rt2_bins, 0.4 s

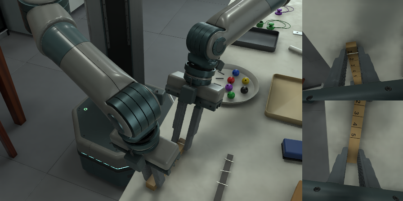R 775 -79 23, -14 17 -97, 76 65 0, 21. L 693 17 24, 22 -26 -94, 76 65 0, 24. Camera 1182 -196 619, -73 20 -65, 28 96 -1

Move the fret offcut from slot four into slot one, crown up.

0 128 128 129 128 128 128 193 128 128 131 128 128 128 181
